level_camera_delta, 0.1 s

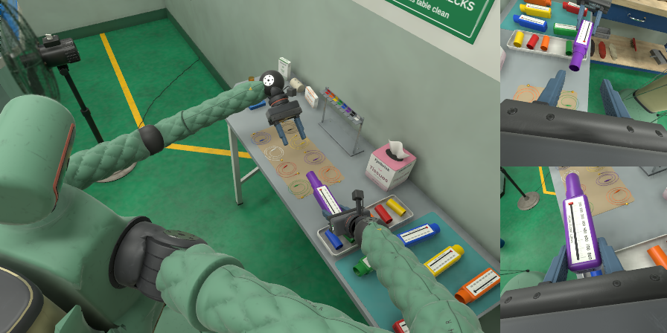R 228 868 587, -25 60 76, 95 0 31, 44. L 121 775 819, 34 54 -77, -92 1 -39, 56. Camera 1016, -3 74 67, 100 3 0

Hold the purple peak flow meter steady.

R494499509500495500490 L523530477501505502500
